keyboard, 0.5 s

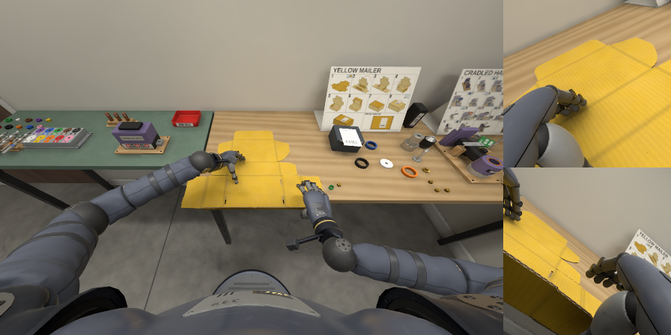R 175 537 272, -3 85 53, -5 -53 84, 88, tips 15 -4 125, 21 98 125, 4 99 125, -12 100 122, -28 98 106. L -53 575 439, 38 93 0, -20 8 -98, 96, tips 16 13 123, 21 -106 124, 4 -106 126, -13 -107 121, -28 -104 102. Base. Head 0 52. Camera 1453, 0 79 62, 100 0 0

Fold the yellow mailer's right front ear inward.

R> d2 f1 L> ring -1 1 1
